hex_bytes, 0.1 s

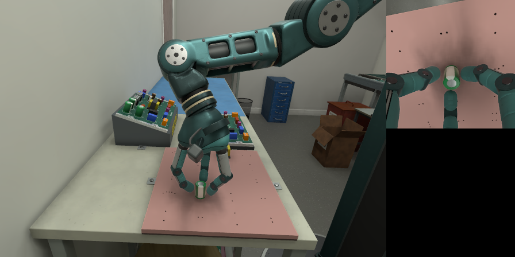R 25 281 366, 0 100 0, -75 0 66, 32, tips 0 -24 153, 21 12 152, -21 12 153. Base. Camera 1100, 1 40 92, 100 -3 0

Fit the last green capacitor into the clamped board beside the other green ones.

800800800800800800C7E800800800800800800800800800800800800
